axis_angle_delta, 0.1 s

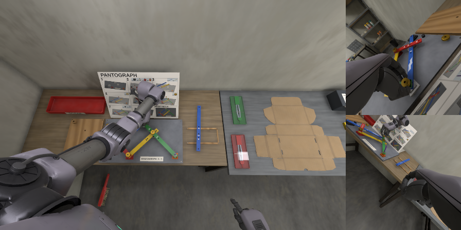R 251 -270 166, 0 0 -100, 70 71 0, 0, tips 33 78 95, 26 110 121, 5 40 64, -11 37 59, -27 36 54. L 369 363 50, -1 -1 -100, 96 29 -1, 22, tips 15 -28 124, 22 -65 126, 5 -64 125, -11 -40 66, -27 -38 59. Base. Head 35 68. Camera 207 33 939, 31 22 -93, 57 -82 0

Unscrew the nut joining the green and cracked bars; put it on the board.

right position: 0.0 0.0 0.0; thumb: 0.0 0.0 -0.1; index: 0.0 0.0 0.0; middle: 0.0 0.0 0.1; ring: 0.0 0.0 0.0; little: 0.0 0.0 0.0
left rotation: 0.85 0.28 0.45 0.2; gripper: 1.4; thumb: 0.0 -0.7 -0.2; index: -0.1 0.6 -0.1; middle: 0.0 0.4 -0.1; ring: 0.0 0.0 -0.1; little: 0.0 0.0 0.0
